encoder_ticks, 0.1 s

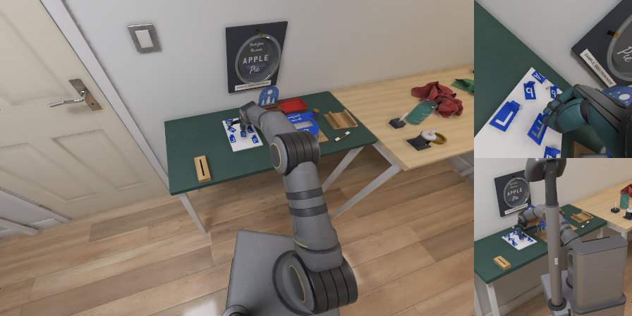R joints -20 52 3 67 -20 27 26, 641 224 850, 0 0 -100, 98 18 0, 1, tips 13 33 104, 20 46 105, 5 46 105. Torso joints 497. Base. Camera 13 169 1460, 59 8 -80, 13 -99 0
1821,2634,2084,2806,1817,2350,2346,1,13,33,104,20,46,105,5,46,105,497,0,0,2048

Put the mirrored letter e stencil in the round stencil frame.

1822,2631,2086,2805,1818,2355,2344,0,14,41,101,19,40,104,6,42,103,497,0,0,2048
